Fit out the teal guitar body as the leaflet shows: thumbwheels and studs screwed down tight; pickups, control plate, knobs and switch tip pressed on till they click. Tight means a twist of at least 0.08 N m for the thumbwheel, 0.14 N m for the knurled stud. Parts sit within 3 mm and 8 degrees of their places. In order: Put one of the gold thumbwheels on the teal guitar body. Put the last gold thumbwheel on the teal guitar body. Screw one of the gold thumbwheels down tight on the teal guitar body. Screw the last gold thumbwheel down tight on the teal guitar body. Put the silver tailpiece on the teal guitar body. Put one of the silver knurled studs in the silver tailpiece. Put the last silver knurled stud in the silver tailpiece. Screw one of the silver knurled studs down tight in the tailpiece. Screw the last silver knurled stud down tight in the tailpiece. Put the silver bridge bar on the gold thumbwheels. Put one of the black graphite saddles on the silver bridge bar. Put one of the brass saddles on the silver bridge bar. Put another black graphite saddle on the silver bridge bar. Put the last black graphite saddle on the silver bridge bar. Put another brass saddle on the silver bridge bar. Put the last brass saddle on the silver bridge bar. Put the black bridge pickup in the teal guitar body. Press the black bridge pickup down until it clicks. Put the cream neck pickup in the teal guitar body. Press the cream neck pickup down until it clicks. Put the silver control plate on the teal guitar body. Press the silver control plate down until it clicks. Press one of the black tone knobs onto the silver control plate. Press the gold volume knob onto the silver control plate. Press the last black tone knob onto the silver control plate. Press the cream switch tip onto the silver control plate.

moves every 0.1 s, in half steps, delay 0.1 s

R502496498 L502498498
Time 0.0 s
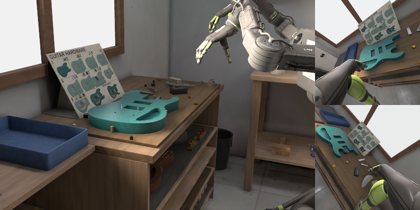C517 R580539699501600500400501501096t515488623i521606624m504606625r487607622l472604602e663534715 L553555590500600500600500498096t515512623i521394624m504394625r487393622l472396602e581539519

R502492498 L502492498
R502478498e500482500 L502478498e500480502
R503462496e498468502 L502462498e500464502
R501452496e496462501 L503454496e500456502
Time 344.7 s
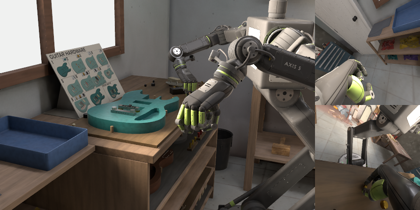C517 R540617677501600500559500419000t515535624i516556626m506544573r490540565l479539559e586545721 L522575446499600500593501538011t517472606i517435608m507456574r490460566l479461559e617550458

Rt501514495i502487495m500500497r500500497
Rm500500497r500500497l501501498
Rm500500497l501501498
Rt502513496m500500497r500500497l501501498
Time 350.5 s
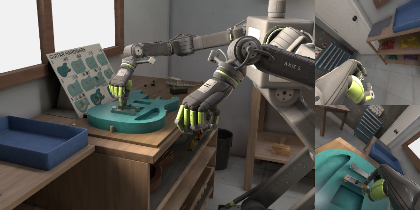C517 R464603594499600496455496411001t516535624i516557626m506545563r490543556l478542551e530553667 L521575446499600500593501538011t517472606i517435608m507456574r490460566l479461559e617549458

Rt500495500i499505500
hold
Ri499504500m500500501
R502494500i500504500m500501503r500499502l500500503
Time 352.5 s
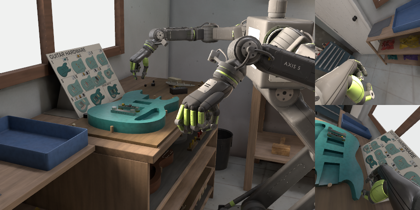C517 R478592676500600497412498453010t515529624i515565626m507544574r490540566l479539560e571542716 L521575446499600500593501538011t517472606i517435608m507456574r490460566l479461559e617549458

R523500634502528498500
R523500634502528498500
R523498634502528500500
R523498634500530500500
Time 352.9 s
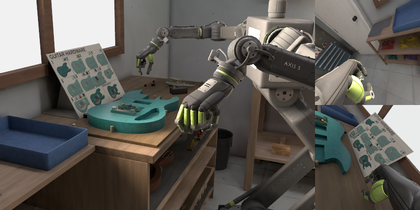C517 R483592705500600498404500472010t515529624i515565626m507544574r490540566l479539560e582540720 L521575446499600500593501538011t517472606i517435608m507456574r490460566l479461559e617549458

R523498634500530498500
R523500634502528498500
R523500634502528500500e504492503
R523504632502528500500
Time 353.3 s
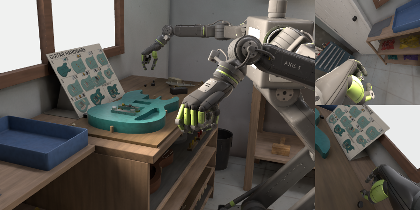C517 R489593734501600499400501494010t515529624i515565626m507544574r490540566l479539560e585539721 L522575446499600500593501538011t517472606i517435608m507456574r490460566l479461559e617549458

R520518622502526500500
R518538605502524498500
R511548572502516500500
R505548539502508500500
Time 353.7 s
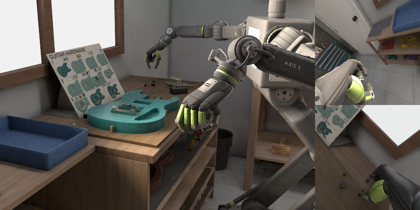C517 R493598759501600499401501513010t515529624i515565626m507544574r490540566l479539560e579542719 L522575446499600500593501538011t517472606i517435608m507456574r490460566l479461559e617549458

R502538514502504500500
R501522504
R500508500
R500502498
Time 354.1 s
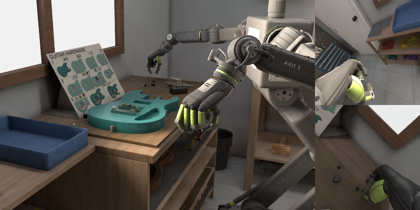C517 R494605763501600500401501515010t515529624i515565626m507544574r490540566l479539560e577545718 L521575446499600500593501538011t517472606i517435608m507456574r490460566l479461559e617549458

hold
hold
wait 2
R498498498
R499498496
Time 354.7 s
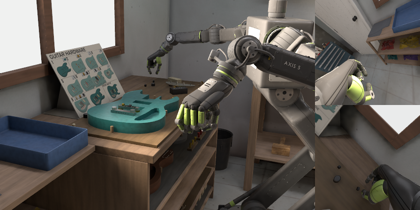C517 R494605763501600500401501515010t515529624i515565626m507544574r490540566l479539560e577545718 L522575446499600500593501538011t517472606i517435608m507456574r490460566l479461559e617549458

hold
hold
hold
R502524498500496500500
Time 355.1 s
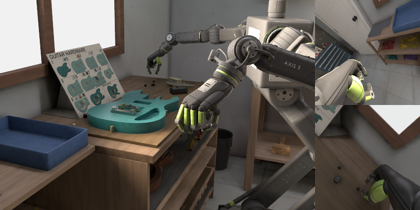C517 R493605762501600500401501515010t515529624i515565626m507544574r490540566l479539560e577545718 L522575446499600500593501538011t517472606i517435608m507456574r490460566l479461559e617549458

R502548498500490500500
R500546498
R500530498
R502520500
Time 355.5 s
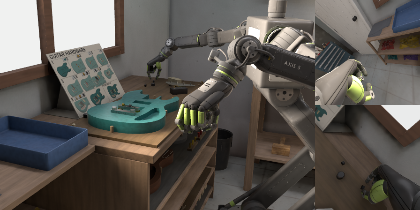C517 R494614762501600500401501511010t515529624i515565626m507544574r490540566l479539560e574549716 L521575446499600500593501538011t517472606i517435608m507456574r490460566l479461559e617549458

R502518498
R500512500
R500506500
R500502500
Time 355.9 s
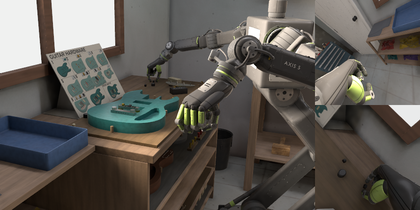C517 R494617762501600500401500511010t515529624i516564626m507544574r490540566l479539560e573551715 L522575446499600500593501538011t517472606i517435608m507456574r490460566l479461559e617549458

hold
hold
R502500500
R502498498i499500499
hold
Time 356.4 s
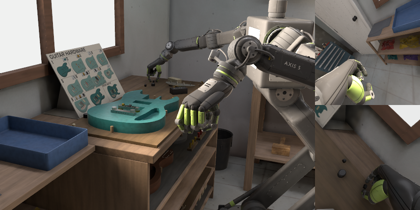C517 R494617762501600500401501511010t515529624i515565625m507544574r490540566l479539560e573551716 L522575446499600500593501538011t517472606i517435608m507456574r490460566l479461559e617549458

R500496500
hold
Ri500500501
Rt500504500i500498501
Ri500497500
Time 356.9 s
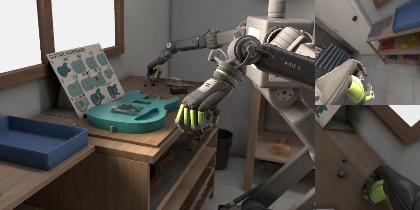C517 R494617762501600500401501511010t515529624i515564625m507544574r490540566l479539560e573551716 L521575446499600500593501538011t517472606i517435608m507456574r490460566l479461559e617549458

Rt500504500i501495500
Rt500504500i501495500
hold
Rt500503500i500495500
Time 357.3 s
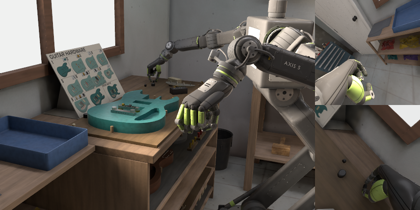C517 R494617762501600500401501511003t515534624i516559626m507544574r490540566l479539560e573551716 L521575446499600500593501538011t517472606i517435608m507456574r490460566l479461559e617549458

Rt500504500i500494500
Rt500503499i500496499
Rt501508497i502492496m500500498r500501498l500500498
Rt501513495i502488494m500500497r500500497
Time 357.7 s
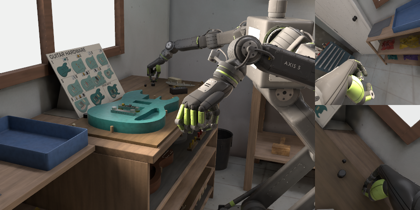C517 R494617762501600500401501511001t515535625i516557626m507544574r490540566l479539560e573550716 L522575446499600500593501538011t517472606i517435608m507456574r490460566l479461559e617549458

Rm500500497l501500497
Rm500500497r500500497
Rm500500497r500500497l501501497
Rm500500497r500500497
